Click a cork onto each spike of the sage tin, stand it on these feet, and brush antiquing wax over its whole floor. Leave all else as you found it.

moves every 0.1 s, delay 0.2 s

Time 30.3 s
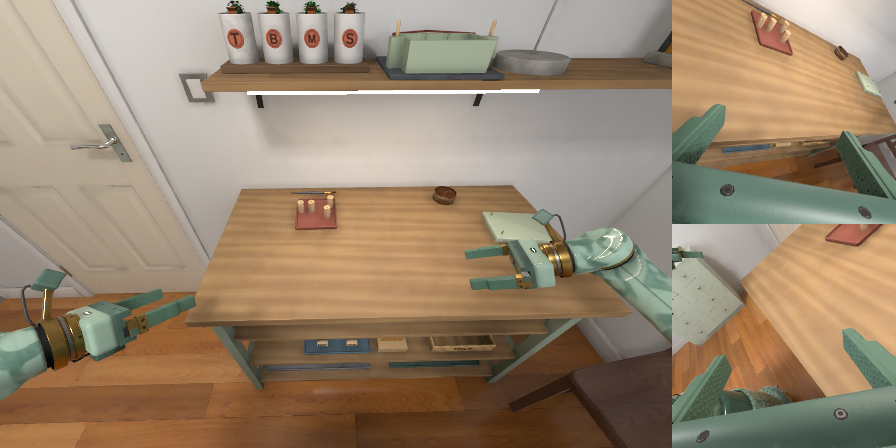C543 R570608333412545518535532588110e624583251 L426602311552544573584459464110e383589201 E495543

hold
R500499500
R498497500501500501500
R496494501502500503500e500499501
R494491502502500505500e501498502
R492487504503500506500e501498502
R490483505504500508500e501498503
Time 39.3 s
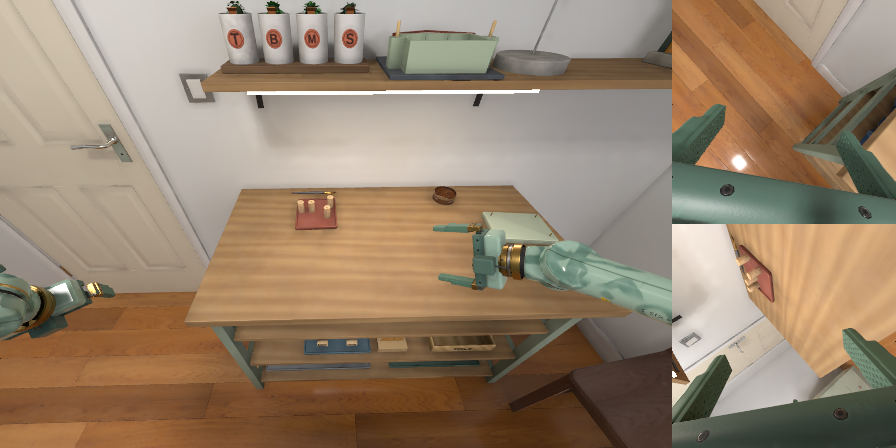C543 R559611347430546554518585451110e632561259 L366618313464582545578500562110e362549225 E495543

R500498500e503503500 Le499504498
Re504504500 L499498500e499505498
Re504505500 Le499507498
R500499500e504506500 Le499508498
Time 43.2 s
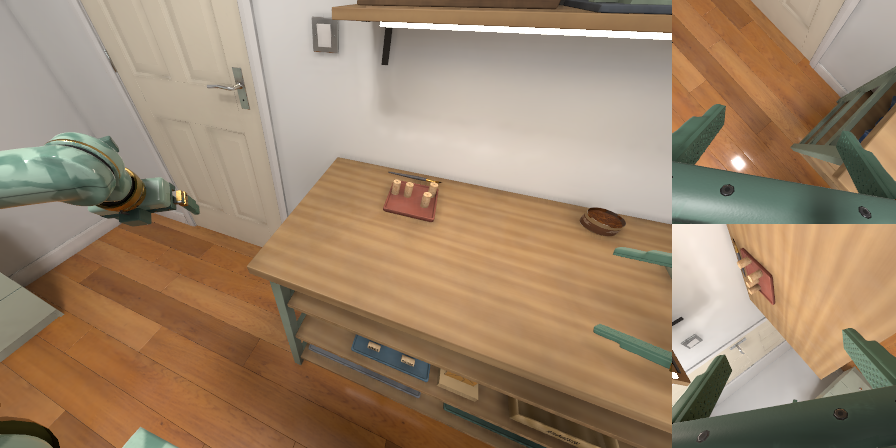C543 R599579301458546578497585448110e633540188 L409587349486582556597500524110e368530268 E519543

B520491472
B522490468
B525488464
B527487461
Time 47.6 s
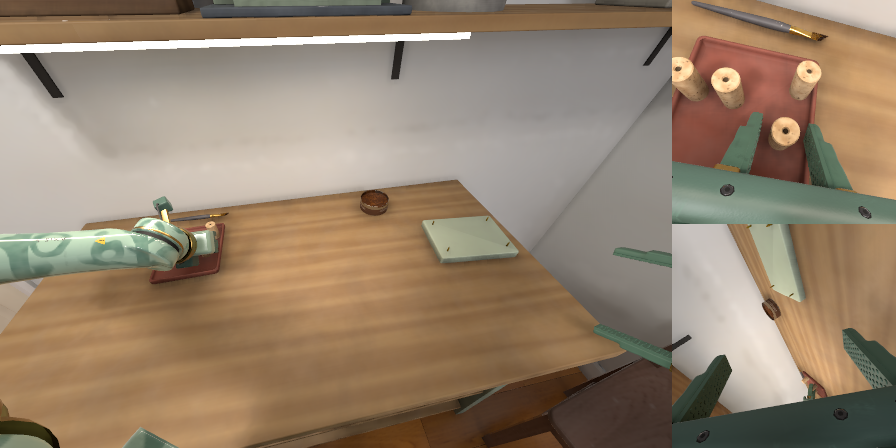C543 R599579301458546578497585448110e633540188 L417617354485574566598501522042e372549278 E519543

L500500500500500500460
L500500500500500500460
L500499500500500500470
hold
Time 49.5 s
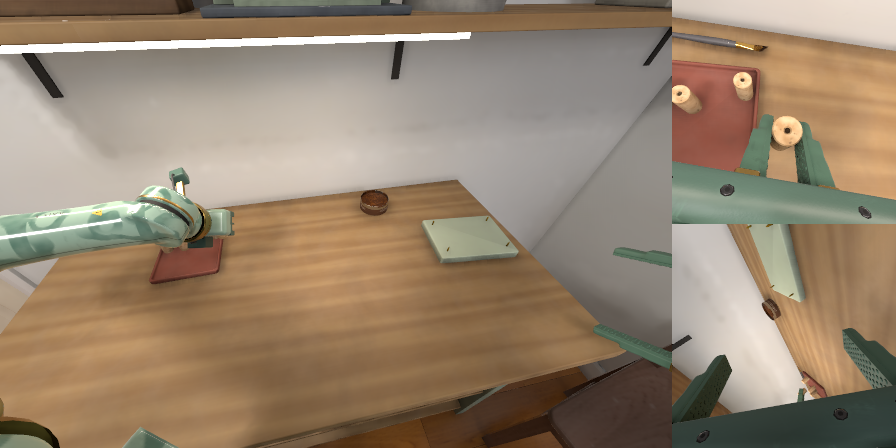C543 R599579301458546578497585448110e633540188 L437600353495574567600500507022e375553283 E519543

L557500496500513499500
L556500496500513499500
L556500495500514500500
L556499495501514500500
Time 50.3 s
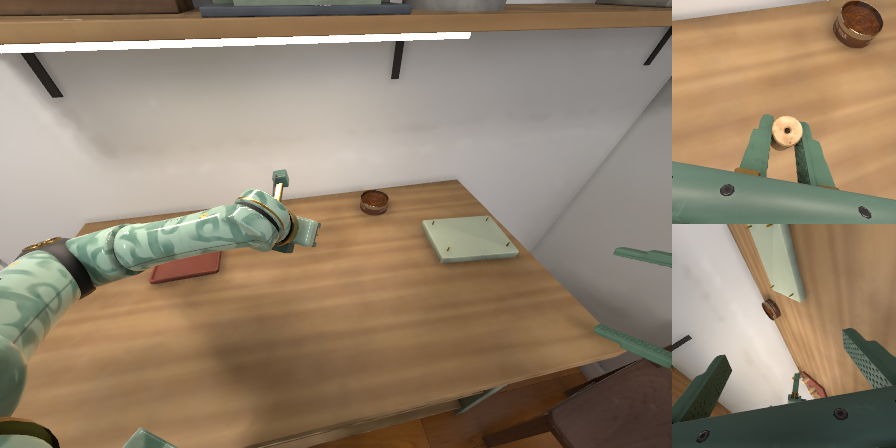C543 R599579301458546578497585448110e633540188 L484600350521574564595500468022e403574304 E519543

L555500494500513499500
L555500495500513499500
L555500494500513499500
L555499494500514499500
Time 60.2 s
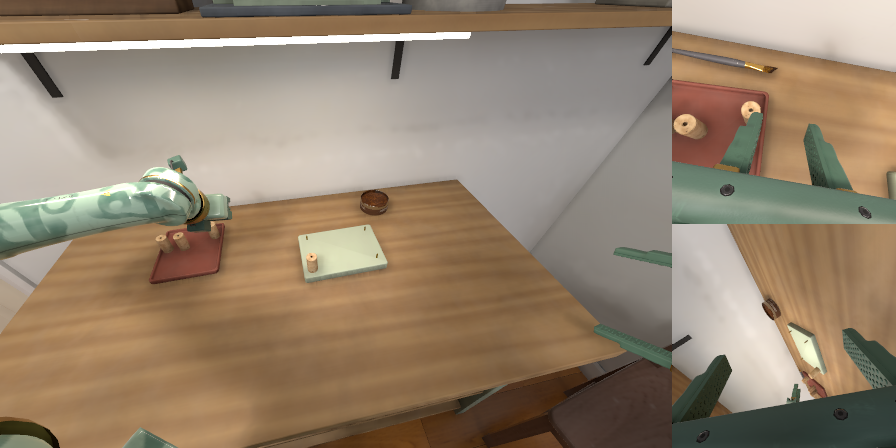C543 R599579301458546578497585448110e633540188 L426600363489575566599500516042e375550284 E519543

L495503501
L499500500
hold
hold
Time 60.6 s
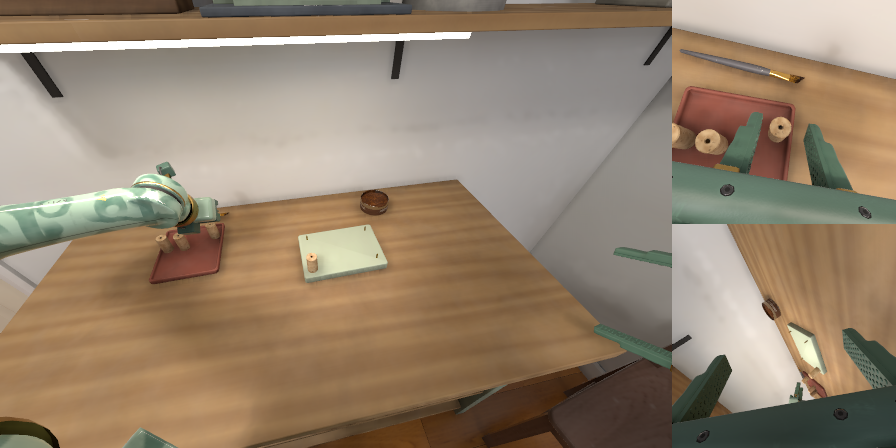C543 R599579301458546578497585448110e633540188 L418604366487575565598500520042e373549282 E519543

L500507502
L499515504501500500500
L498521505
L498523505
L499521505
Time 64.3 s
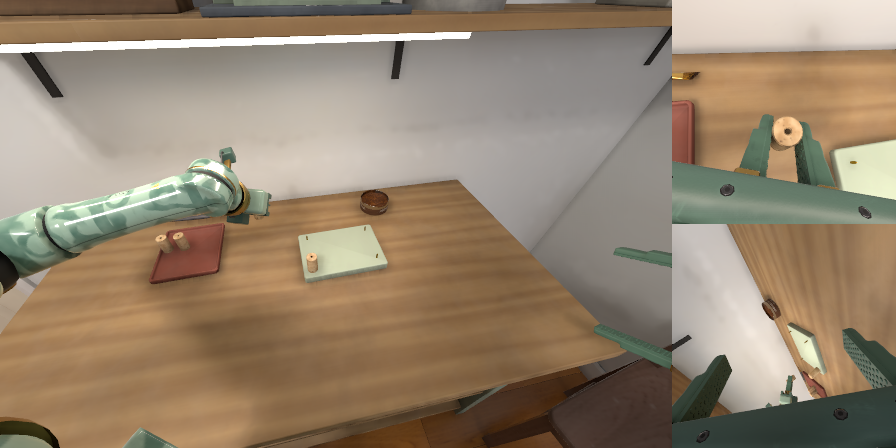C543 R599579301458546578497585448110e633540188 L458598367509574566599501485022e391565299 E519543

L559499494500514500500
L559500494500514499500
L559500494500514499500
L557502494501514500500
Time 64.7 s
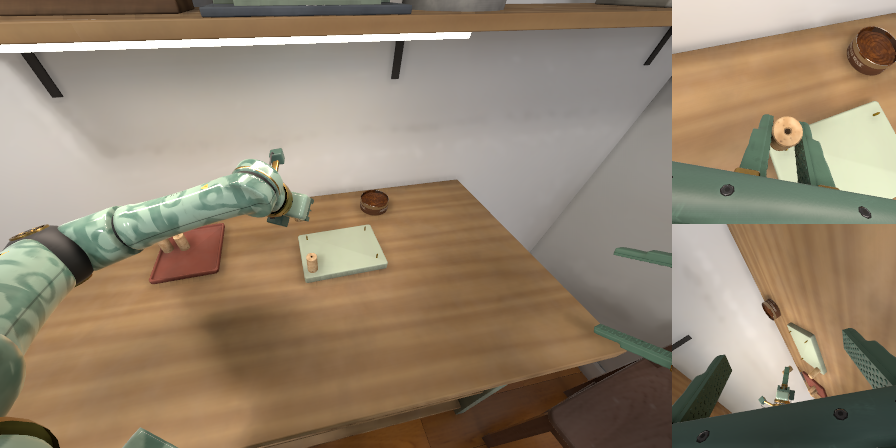C543 R599579301458546578497585448110e633540188 L484598365523575563594501465022e406571307 E519543

L552510494501511500500
L545519495500507499500
L531520497
L517516498
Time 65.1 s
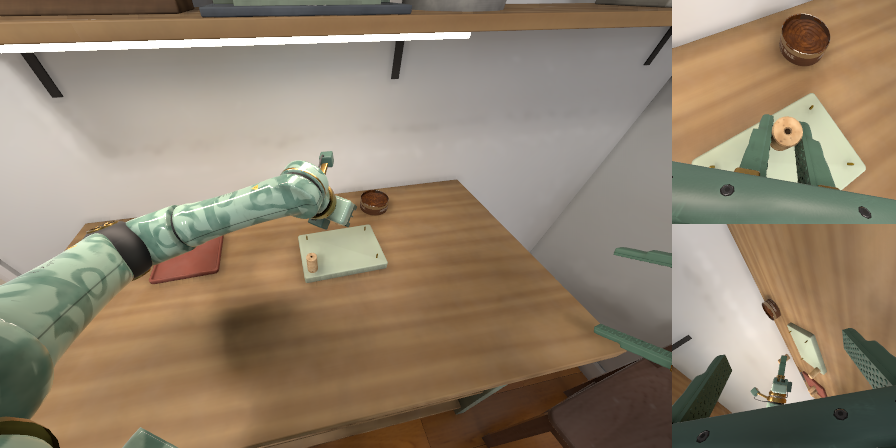C543 R599579301458546578497585448110e633540188 L505600363532575558587501450022e419573312 E519543

L506509499
L501503499
hold
hold
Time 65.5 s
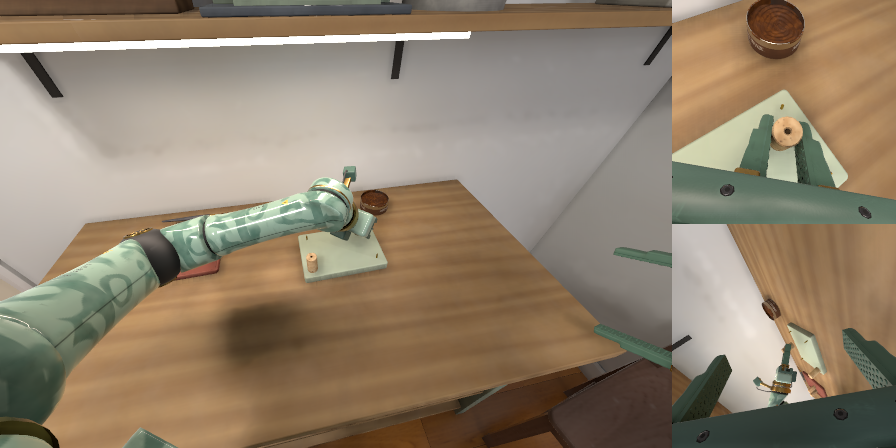C543 R599579301458546578497585448110e633540188 L514606363535574557586500448022e426577312 E519543

hold
hold
hold
L499499499
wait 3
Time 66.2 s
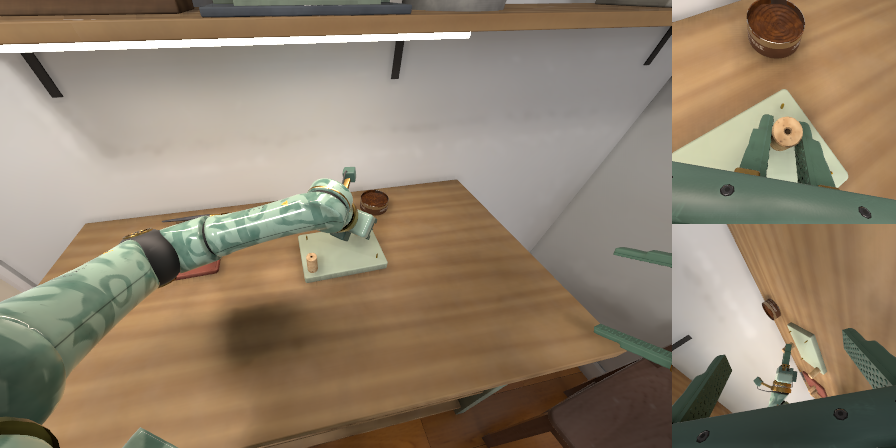C543 R599579301458546578497585448110e633540188 L514606362535574557586500448022e426577312 E519543

L502501505
L506502511
L510502517
L512503521
L509506517
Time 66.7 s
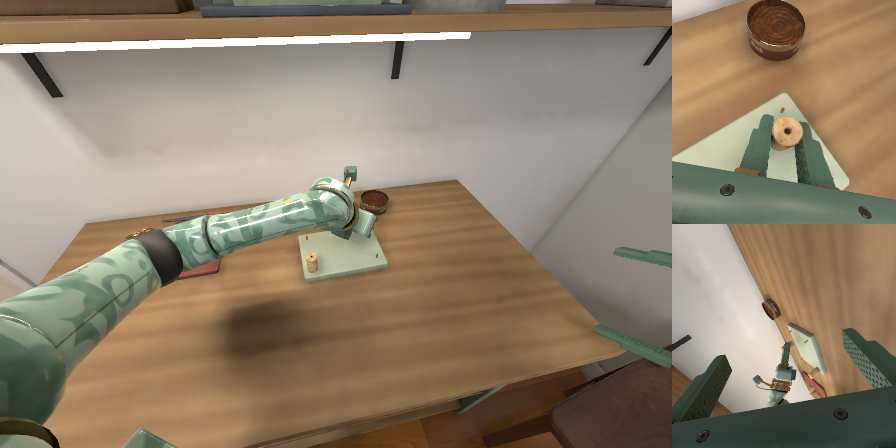C543 R599579301458546578497585448110e633540188 L515607366535574557586500448022e429577313 E519543

L506508511
L502509505
L501510501
L500512499
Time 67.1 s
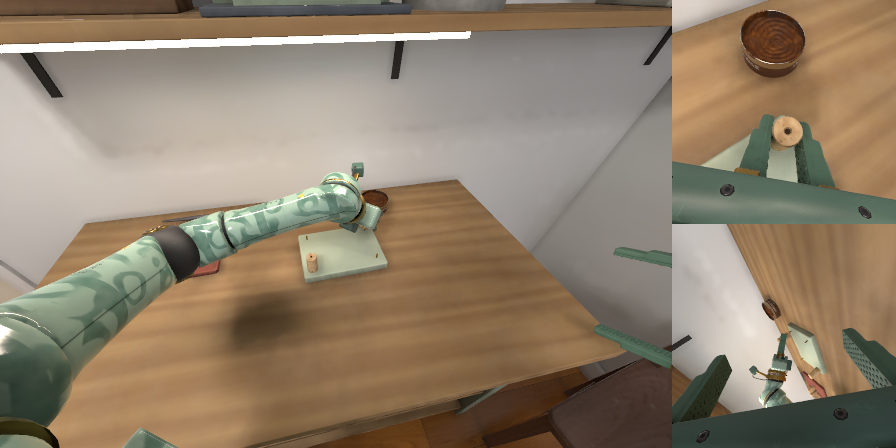C543 R599579301458546578497585448110e633540188 L519609372534575557586500448022e433577313 E519543

L500512500
L499511500
L499513499
L499514499
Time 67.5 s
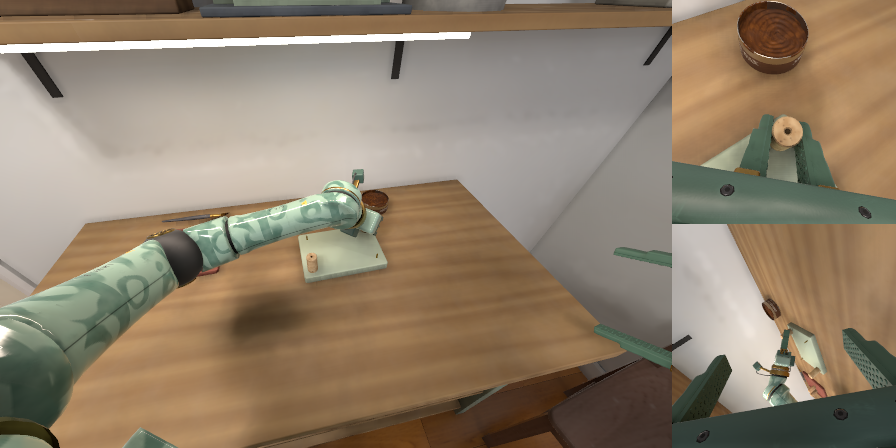C543 R599579301458546578497585448110e633540188 L519613373535574558586500448022e434578313 E519543

hold
hold
L499508500
L499503500
L499498500
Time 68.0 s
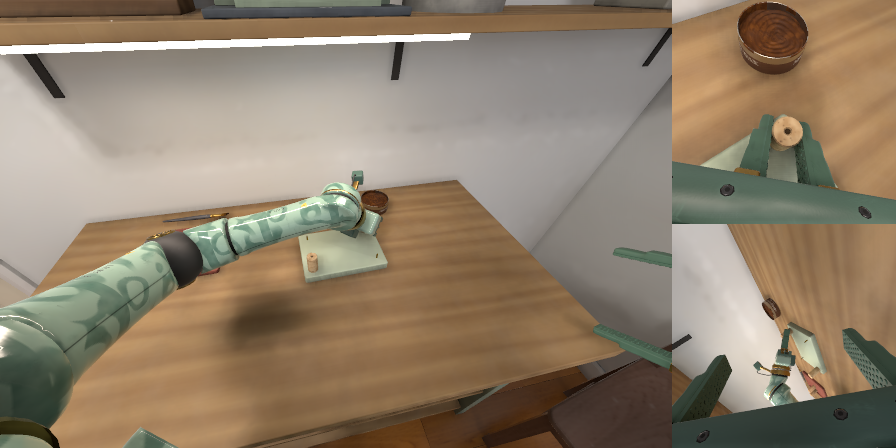C543 R599579301458546578497585448110e633540189 L519614373535573558586500448022e434579313 E519543

L499493499
hold
L500495499
hold
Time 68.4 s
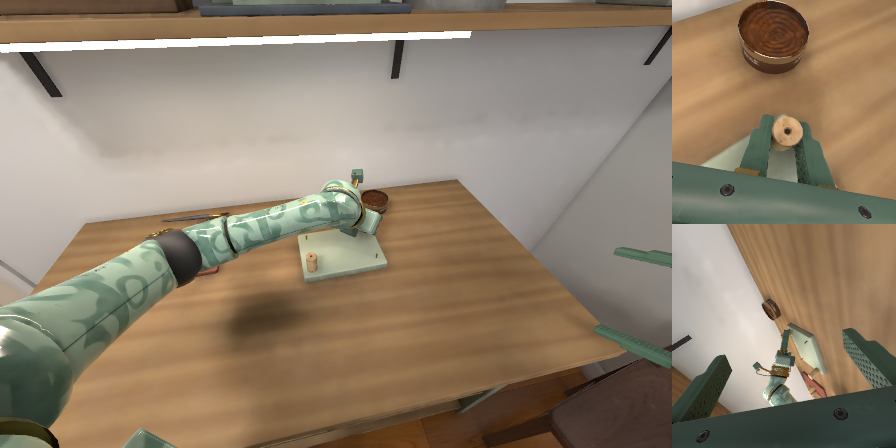C543 R599579301458546578497585448110e633540188 L519613372535574557586500448022e433578312 E519543

hold
hold
L500503500
L500506500500500501520
L499505499
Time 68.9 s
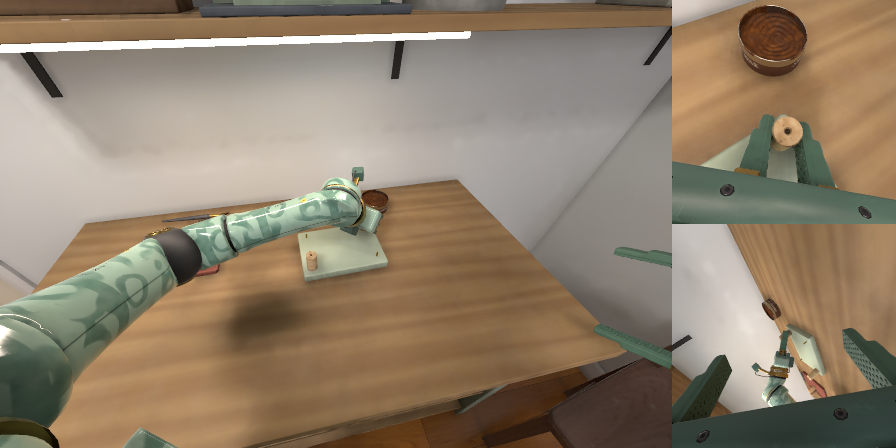C543 R599579301458546578497585448110e633540188 L519612372535574558586500448022e433578313 E519543

hold
hold
L500499500
L500493500
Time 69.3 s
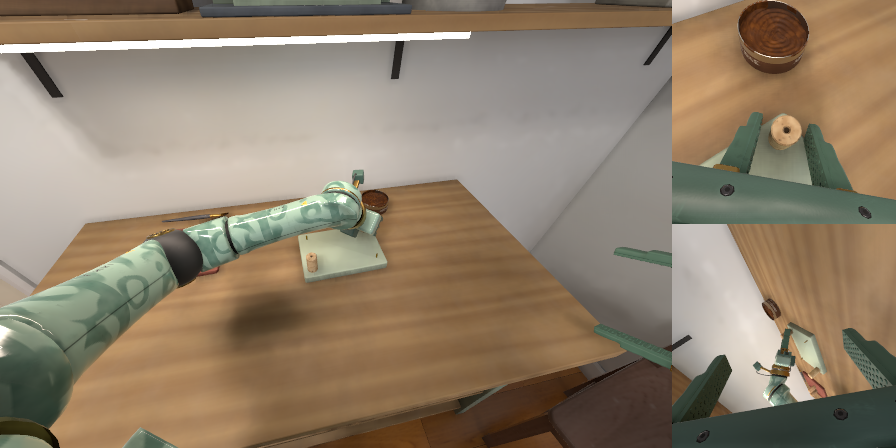C543 R599579301458546578497585448110e633540188 L519614372534574558586500448042e434578313 E519543

L500485499
L498474499
L495466500500499500500
L482468498500496500500
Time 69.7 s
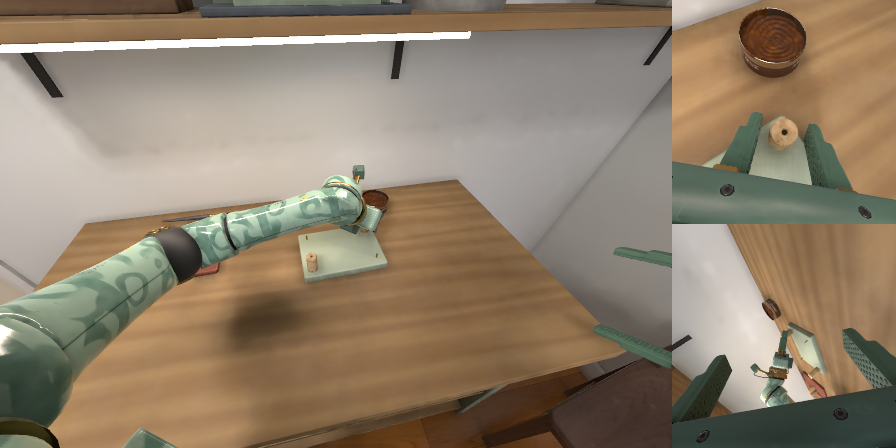C543 R599579301458546578497585448110e633540188 L519610372534574557586501448042e434577313 E519543

L467477496499492500500
L453488495499489500500
L446496494499487500500
L444500494499486500500
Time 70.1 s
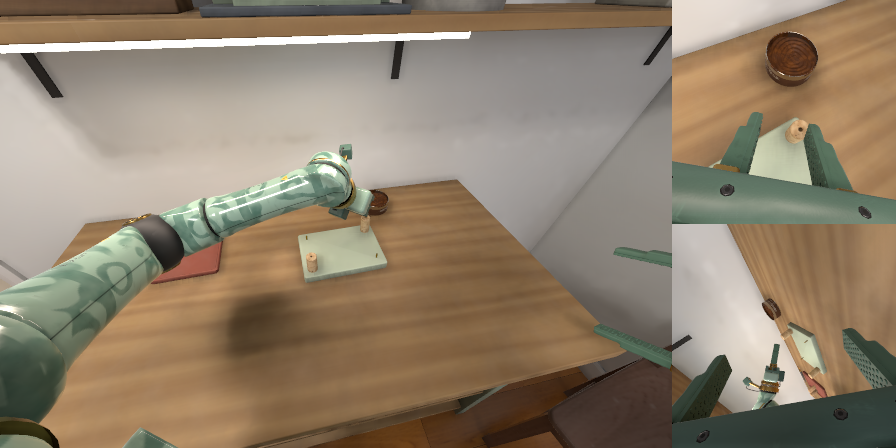C543 R599579301458546578497585448110e633540188 L509598371530574560589500455042e428572315 E519543

L444500494500486500500
L443501493500487501500
L442501493499487501500
L443500493499486500500
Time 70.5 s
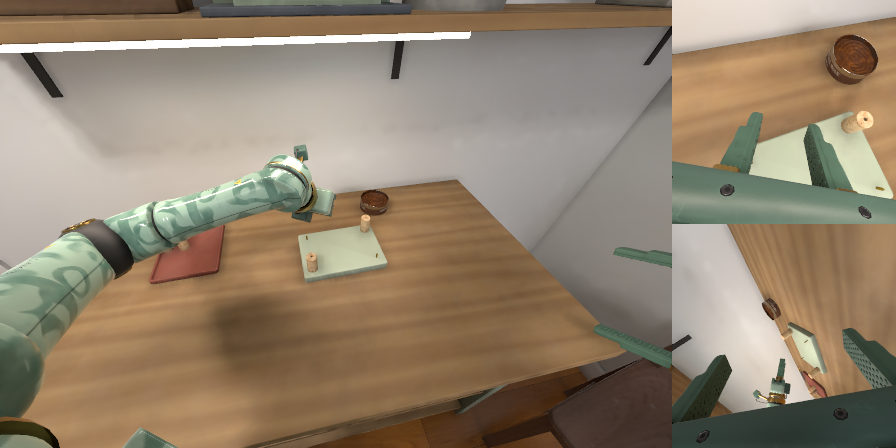C543 R599579301458546578497585448110e633540188 L483597368516574565597500475042e407570308 E519543

L443500493499486500500
L443500493499486501500
L443501492499486501500
L442501492499486500500
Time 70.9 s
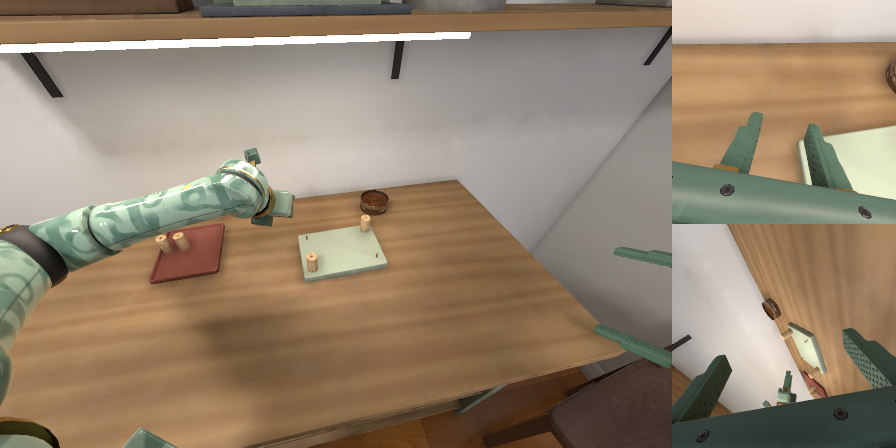C543 R599579301458546578497585448110e633540188 L459597364504575566600500495042e391564299 E519543

L442500492500486500500
L443500492500486500500
L443500492499486501500
L444501492499487501500
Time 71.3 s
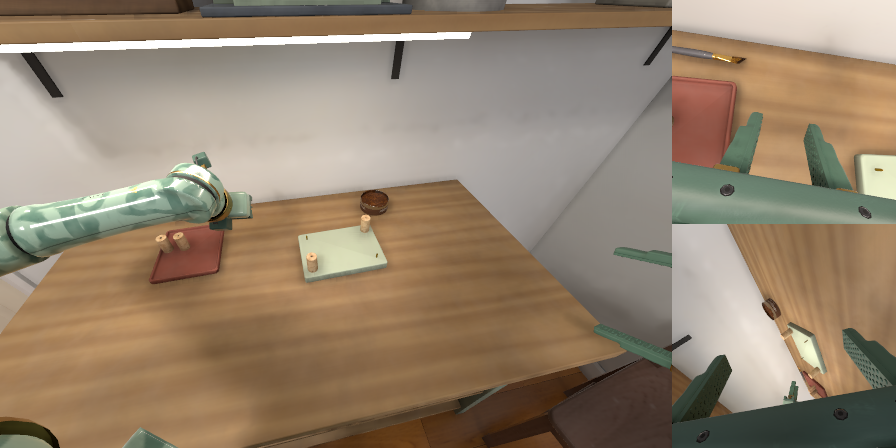C543 R599579301458546578497585448110e633540188 L438597361492575565599500513042e381557291 E519543

L445503492499488500500
L448510492500491500500
L455515493500495501500
L468514495
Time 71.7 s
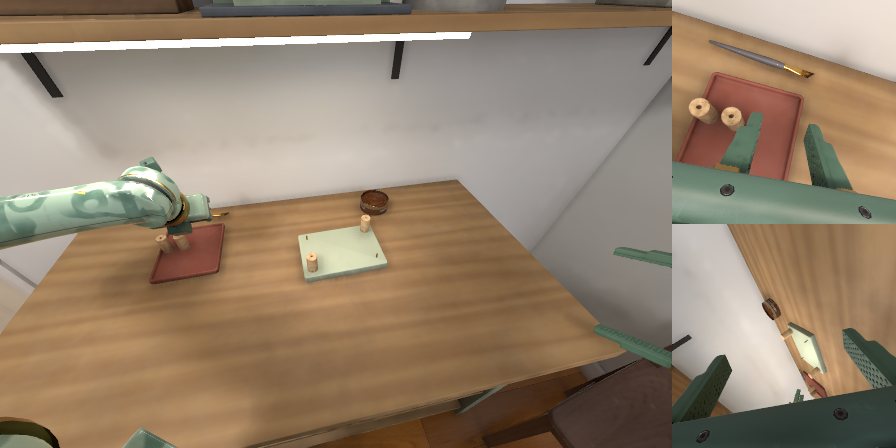C543 R599579301458546578497585448110e633540188 L414599358480576562595500531042e372545279 E519543

L480510497500499500500
L491505498
hold
hold
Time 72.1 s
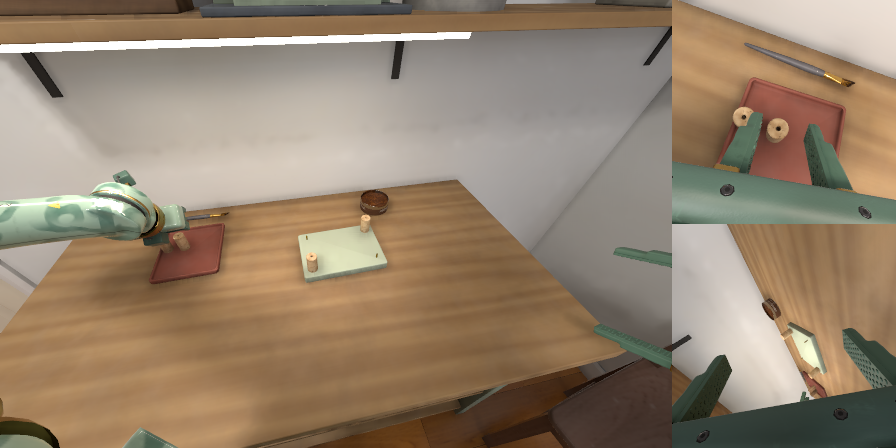C543 R599579301458546578497585448110e633540188 L402604356478576562594500534042e369537273 E519543

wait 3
L500500500
hold
hold
L499507501
L499516503
L498522504499500500500
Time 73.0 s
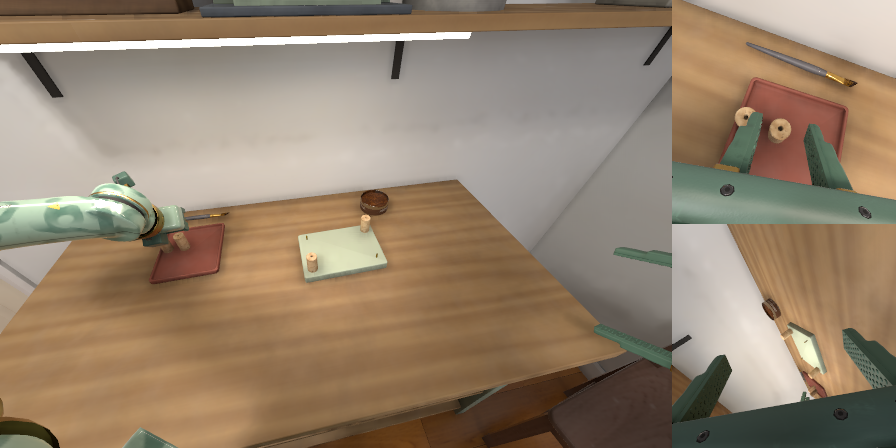C543 R599579301458546578497585448110e633540188 L402605356478576562594500534042e369538273 E519543

L498523505
L498524503
L497529505499500498460
L496528506498500497460
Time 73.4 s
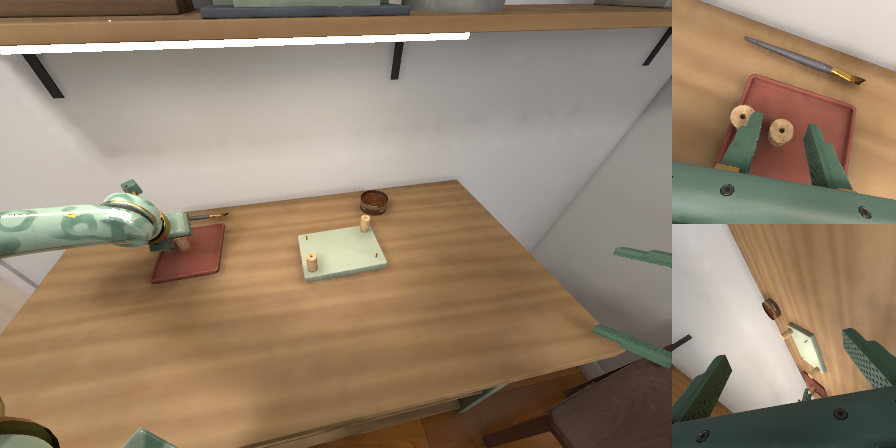C543 R599579301458546578497586448110e632540189 L401610358477575562594501534042e369541276 E519543

L499506503500500499460
hold
hold
hold
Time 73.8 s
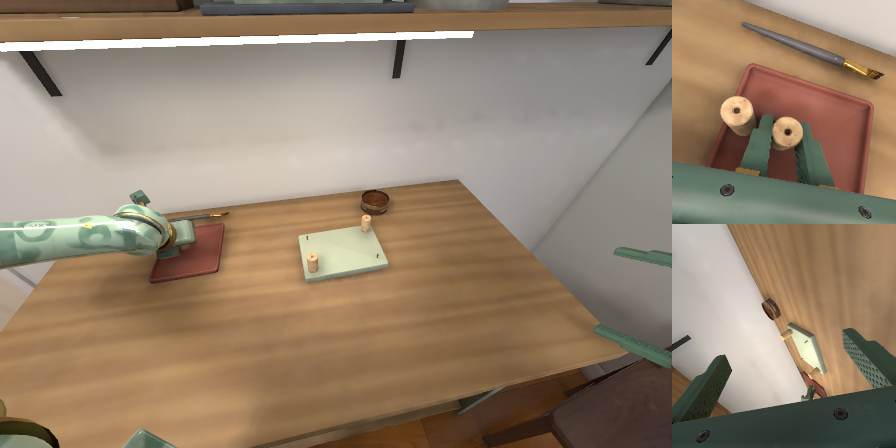C543 R599579301458546578497585448110e633540188 L401617359477576561594501534022e370545277 E519543

hold
hold
L500498499
hold
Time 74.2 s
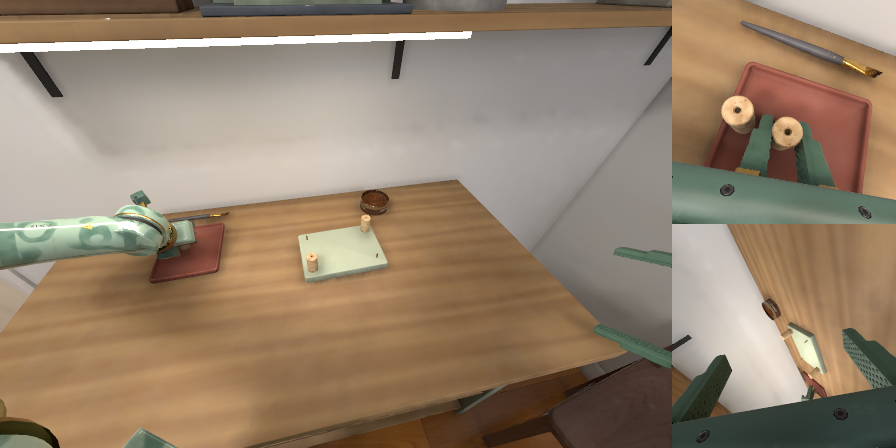C543 R599579301458546578497585448110e633540188 L401617359478576561594501534022e370545276 E519543

hold
hold
L500491499
L500482499
L501469500500501499500
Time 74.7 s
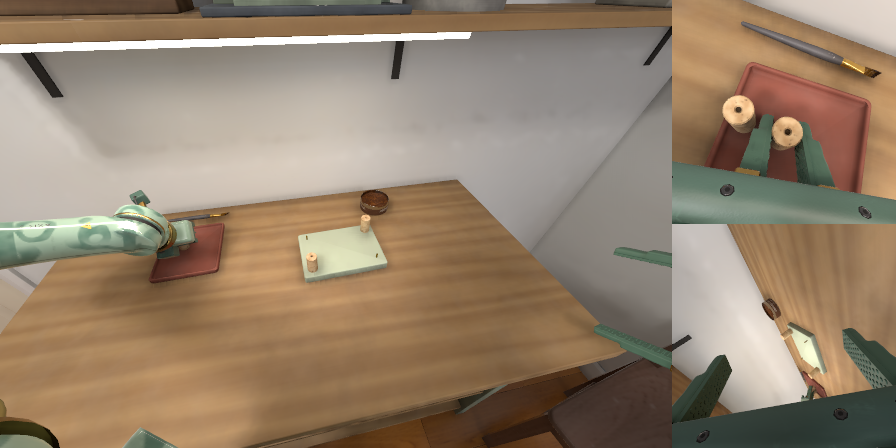C543 R599579301458546578497585448110e633540188 L401617359478576561594501534022e370544276 E519543

L504461500500502499500
L517462499500507500500
L532471499500512500500
L542484498500517500500
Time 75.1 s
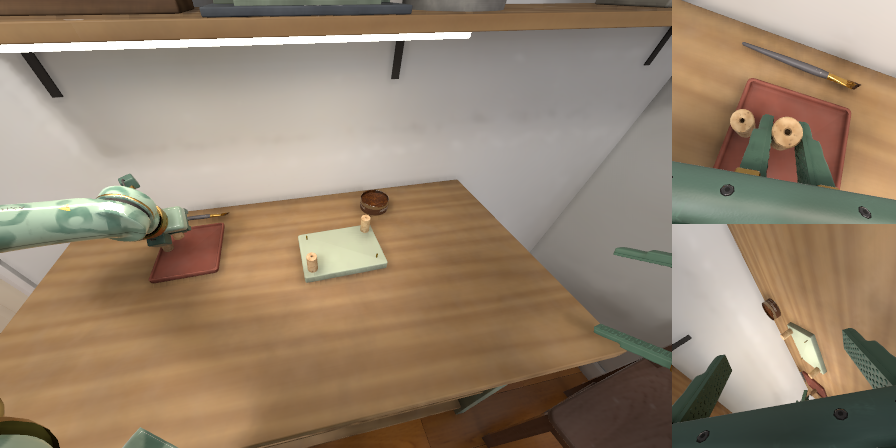C543 R599579301458546578497585448110e633540188 L403603358480576562595500531022e369538273 E519543

L547494498500519500500
L549499497500520500500
L550500497500520499500
L550500496500520499500
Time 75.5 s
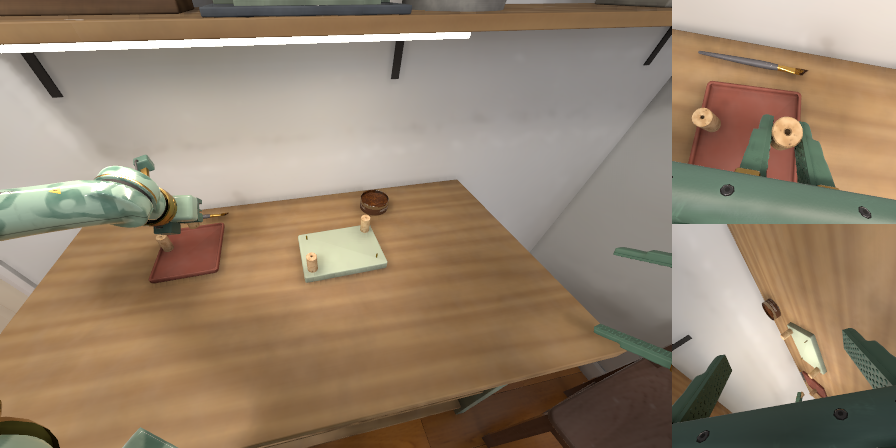C543 R599579301458546578497585448110e633540188 L421597358495576565600501507022e370542277 E519543

L550500496500520499500
L550500496500520500500e512518518
L550500495500519500500
L550500495500520499500
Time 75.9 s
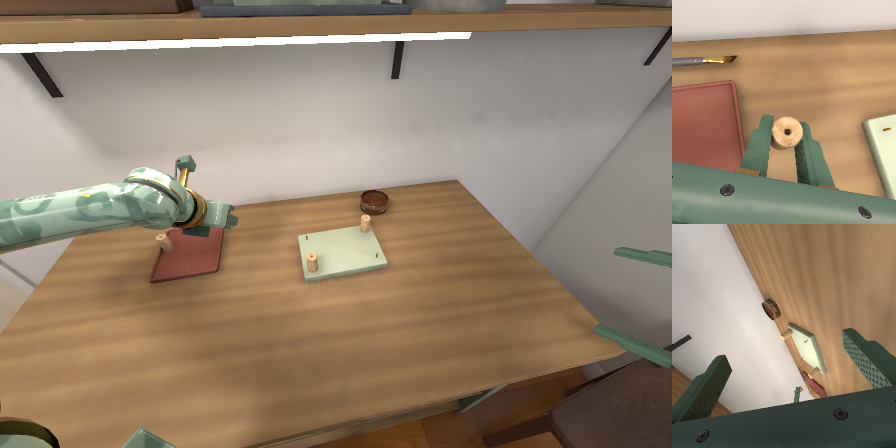C543 R599579301458546578497585448110e633540188 L439597357512576564598500481022e373549281 E519543

L549502494500519499500
L548511495500515499500
L544519495500511500500
L532520496500506500500
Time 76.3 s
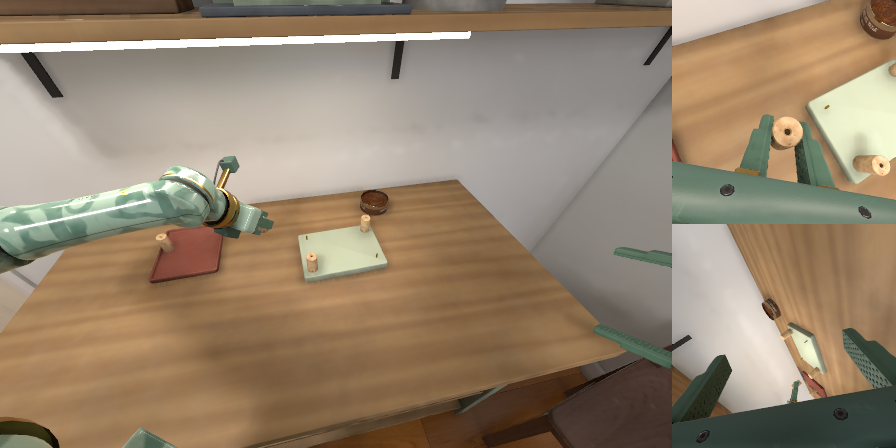C543 R599579301458546578497585448110e633540188 L461598355530576558589500454022e380557290 E519543

L518515497
L507508498
L502503499
hold
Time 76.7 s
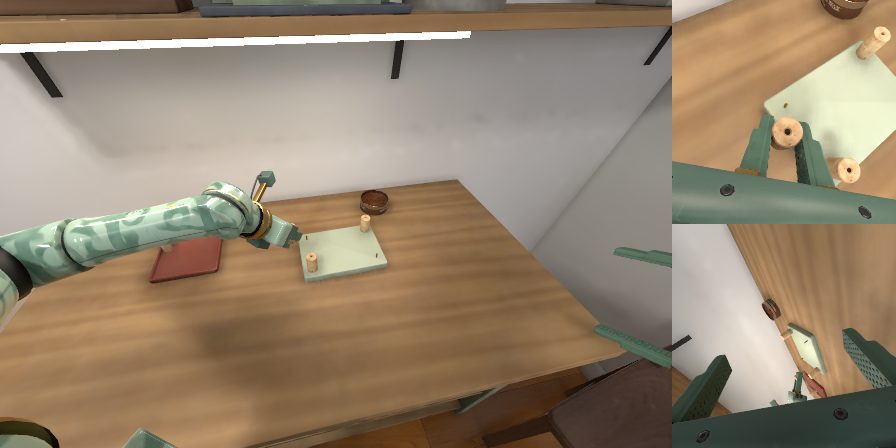C543 R599579301458546578497585448110e633540188 L475605354535576554584500445022e389566296 E519543

hold
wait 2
L499499501
L499500501
hold
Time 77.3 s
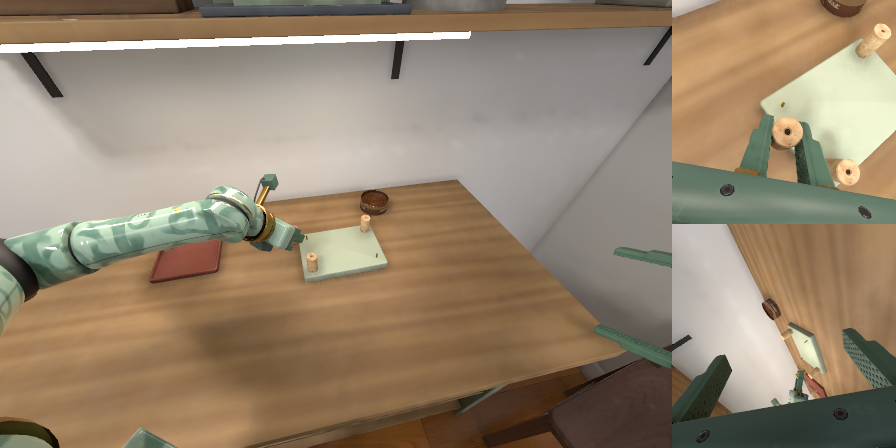C543 R599579301458546578497585448110e633540188 L475606353535576554584500445022e389567296 E519543

hold
hold
L503500504
L507501510
L511503516
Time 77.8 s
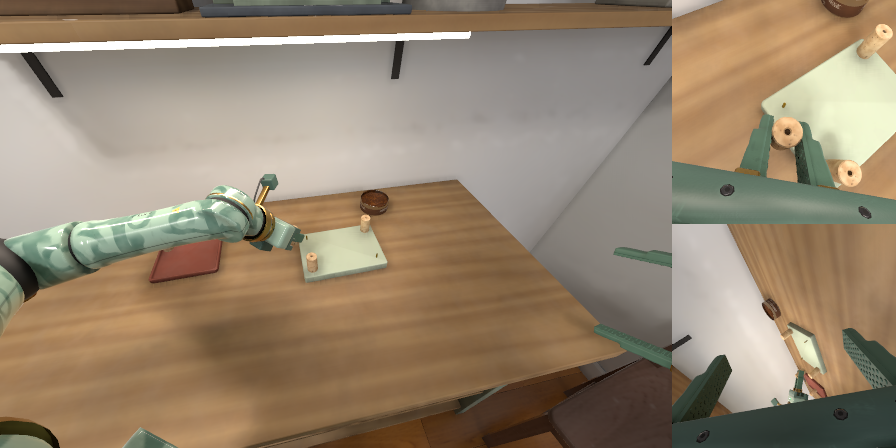C543 R599579301458546578497585448110e633540188 L475606354535576554584500445022e389567296 E519543

L513504520
L511505516
L507508510
L503510504
